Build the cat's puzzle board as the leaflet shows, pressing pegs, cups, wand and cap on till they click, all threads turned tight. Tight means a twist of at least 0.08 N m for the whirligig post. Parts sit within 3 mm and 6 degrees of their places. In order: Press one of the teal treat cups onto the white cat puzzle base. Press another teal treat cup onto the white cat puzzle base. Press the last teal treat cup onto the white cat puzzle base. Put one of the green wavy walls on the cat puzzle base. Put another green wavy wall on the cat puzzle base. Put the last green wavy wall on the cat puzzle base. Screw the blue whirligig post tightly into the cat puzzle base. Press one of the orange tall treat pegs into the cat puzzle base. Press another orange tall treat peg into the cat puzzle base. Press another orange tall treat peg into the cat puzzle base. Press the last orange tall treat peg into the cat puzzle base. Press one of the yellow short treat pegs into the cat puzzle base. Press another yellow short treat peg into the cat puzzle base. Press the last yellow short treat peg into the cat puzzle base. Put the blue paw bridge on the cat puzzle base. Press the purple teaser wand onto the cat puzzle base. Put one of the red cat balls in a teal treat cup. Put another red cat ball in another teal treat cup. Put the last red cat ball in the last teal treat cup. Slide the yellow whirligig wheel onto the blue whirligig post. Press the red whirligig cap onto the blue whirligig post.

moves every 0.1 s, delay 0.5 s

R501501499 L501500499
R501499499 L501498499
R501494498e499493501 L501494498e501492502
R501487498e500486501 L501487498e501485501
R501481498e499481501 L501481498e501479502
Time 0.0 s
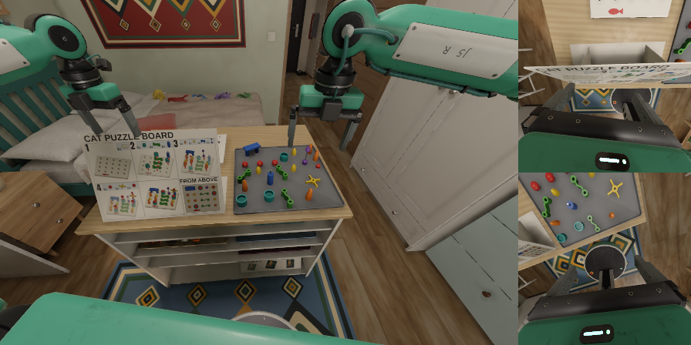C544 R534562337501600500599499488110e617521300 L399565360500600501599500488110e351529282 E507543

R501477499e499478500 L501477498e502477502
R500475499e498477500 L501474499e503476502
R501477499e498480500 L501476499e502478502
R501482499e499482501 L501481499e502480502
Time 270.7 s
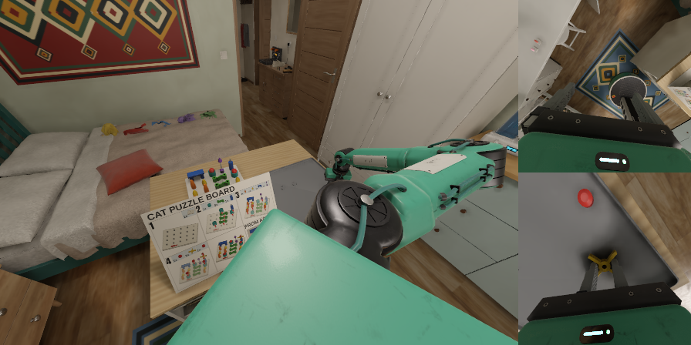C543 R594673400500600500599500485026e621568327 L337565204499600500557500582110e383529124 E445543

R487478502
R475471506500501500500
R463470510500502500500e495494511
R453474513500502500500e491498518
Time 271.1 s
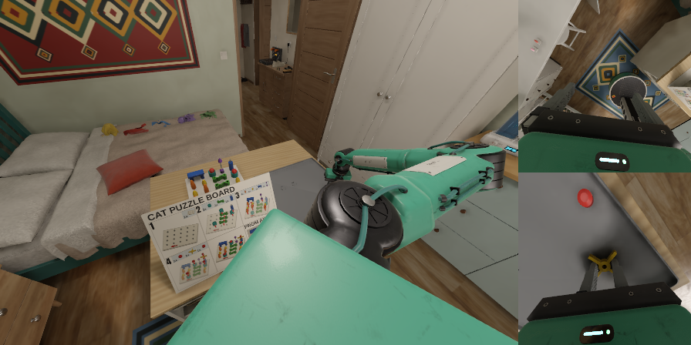C543 R594672400500600500599500486026e621568327 L337565204499600500557500582110e383529124 E445543

R448479514500502500500e486498526
R446483515500503500500e482501530
R445485515500503501500e480501531
R446487515500503501500e475499535
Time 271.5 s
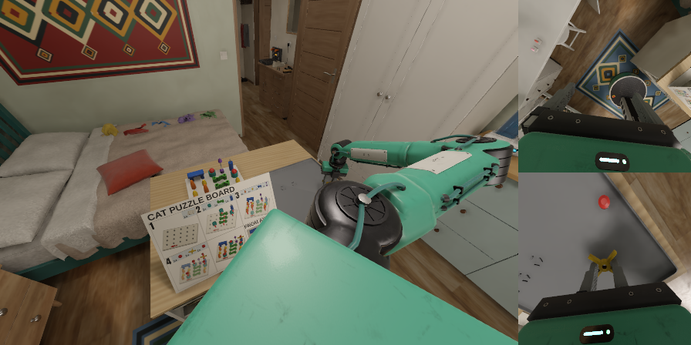C543 R583660403500600500599500484026e620564329 L337565204499600500557500582110e383529125 E445543

R445489515500503500500e472501535
R445490515500503500500
R444491515500502501500
R444492515500502501500
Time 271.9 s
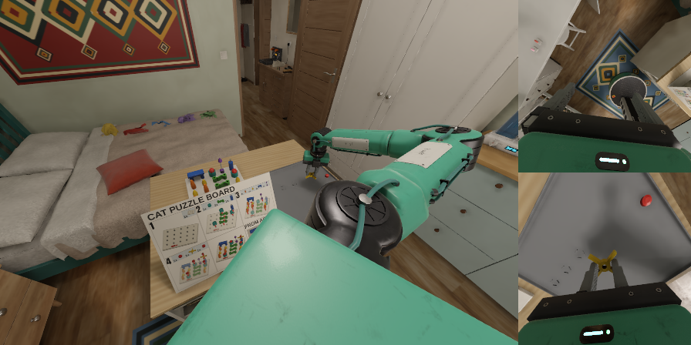C543 R560651410500600500598500480026e613564341 L337565204499600500557500582110e383529124 E445543

R445493515500503500500
R444493515500503500500
R444494516501503500500
R444495516501503501500
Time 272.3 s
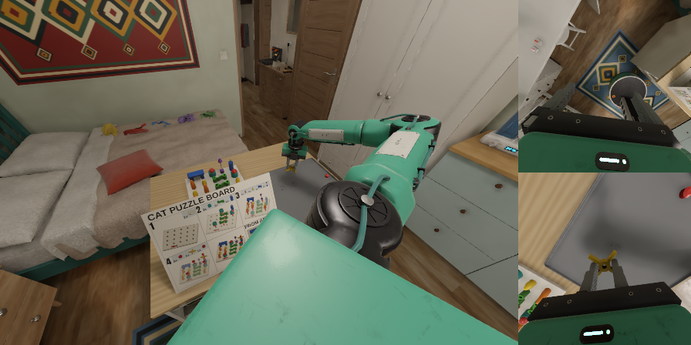C543 R535647418500600500597500476026e599563357 L337565204499600500557500582110e384529124 E445543

R444496516501503501500
R444497515500502500500e446497522
R444498515500502500500e442496520
R444499516501502500500e442498516
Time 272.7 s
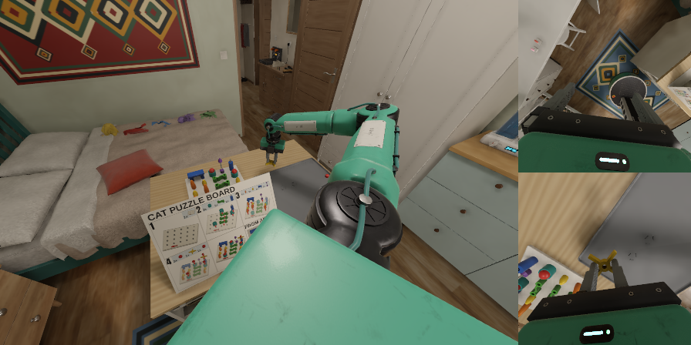C543 R510644425501600500596499471026e580562371 L337565203499600500557500582110e384529124 E445543

R446502515501502501500e442502511
R451505513
R462508510501501500500
R475510507
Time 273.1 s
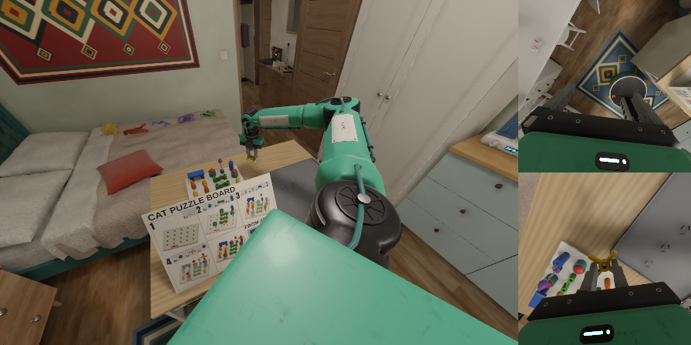C543 R485643432500600499595499468026e557561381 L337565203499600500557500582110e384529124 E445543

R488509504
R496506501
hold
hold
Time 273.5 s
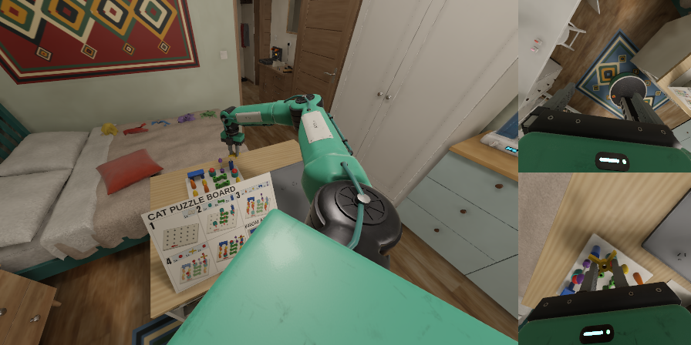C543 R464644439500600500594500465026e534562384 L338565203499600500557500582110e385529124 E445543

hold
hold
hold
hold
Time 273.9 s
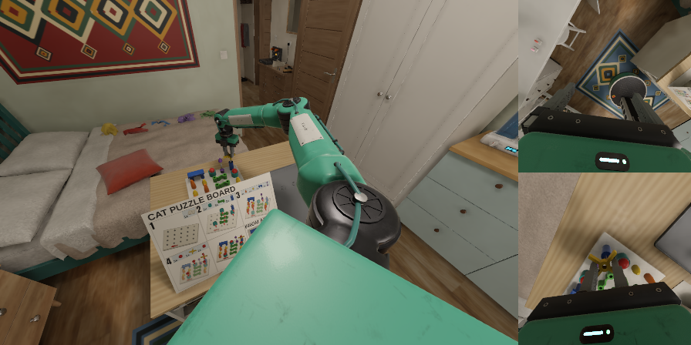C543 R460647440500600500594500465026e529564384 L338564203499600500557500582110e384529124 E445543

R502500499
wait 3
R503503498
R504506497
R504505498
R502503500
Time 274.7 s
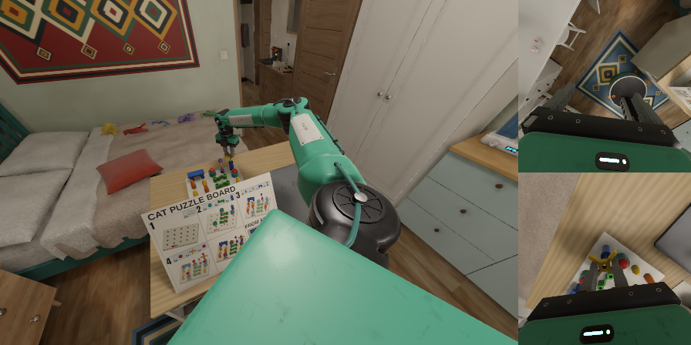C543 R460647440500600500594500465026e529564384 L338565203499600500557500582110e384529124 E445543

hold
R500501499
hold
hold
hold
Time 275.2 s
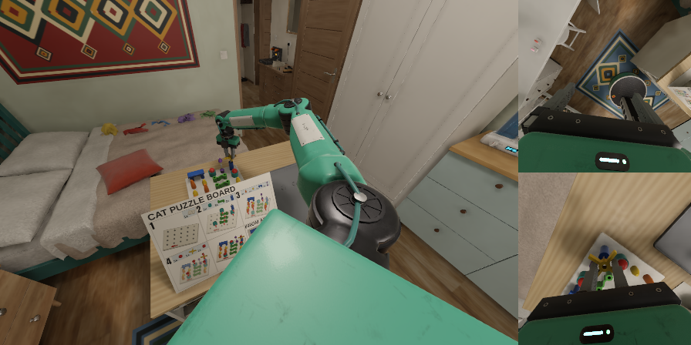C543 R461648439500600500594500465026e530565384 L338565203499600500557500582110e384529124 E445543

R500502499
R499504499
R500505498
R501505499
R501506499
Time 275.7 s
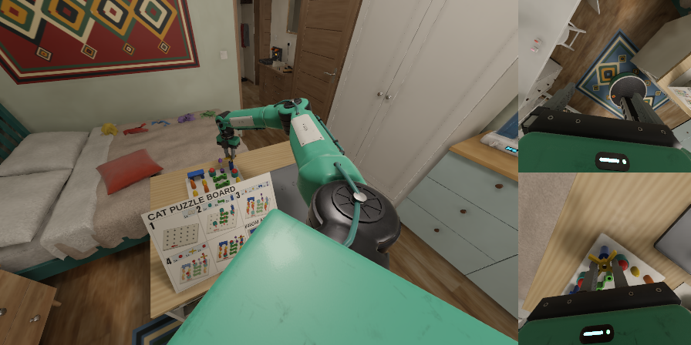C543 R461649439500600500594500465026e530565384 L338565203499600500557500582110e384529124 E445543

R501506499
hold
R500501499
hold
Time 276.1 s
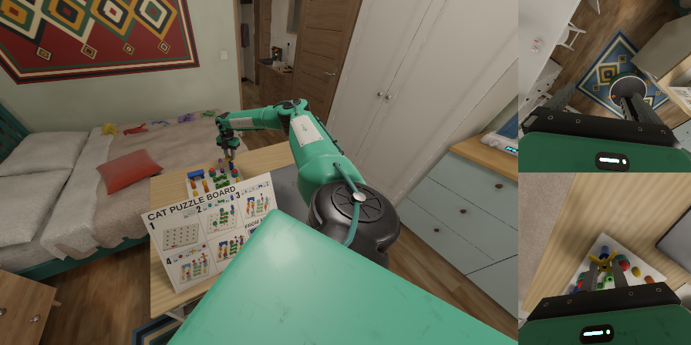C543 R461651439500600500594500465026e530566384 L338565203499600500557500582110e384529124 E445543

hold
R501504499
R501508499
R501508500
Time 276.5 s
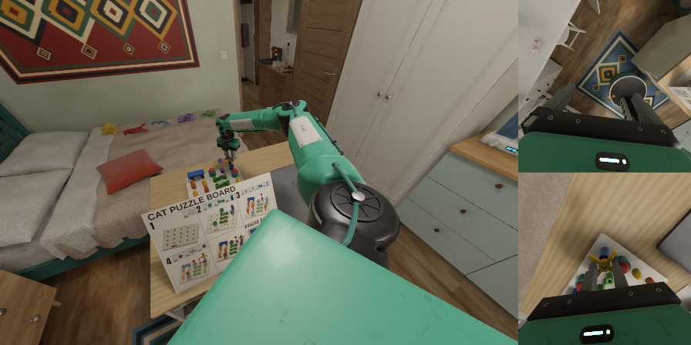C543 R461652439500600500594500465026e529566384 L338565203499600500557500582110e384529124 E445543

R501506499
R501504499
R501503499500500500512
hold
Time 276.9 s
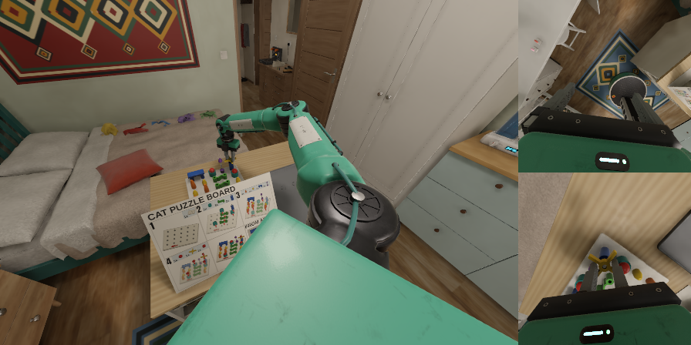C543 R461654439500600500594500465026e529567384 L338565203499600500557500582110e384529124 E445543

hold
hold
R500498499
R501493499
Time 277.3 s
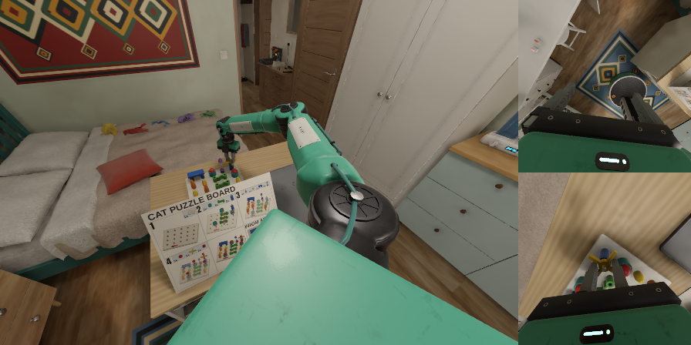C543 R461656439500600500594500465039e528568384 L338565203499600501557500582110e384529124 E445543

R502487499
R506481499
R513478498500501500500
R530481497500502500500
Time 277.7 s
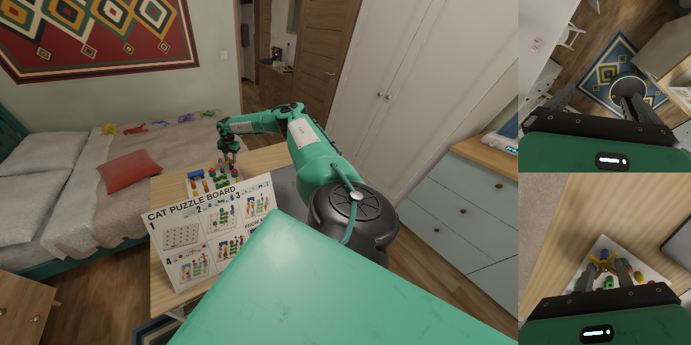C543 R461656439500600500594500465038e528568384 L338565203499600500557500582110e384529124 E445543

R546488496500503500500
R557493495500504500500e550491495
R560496494499505500496
R561499494499505500500
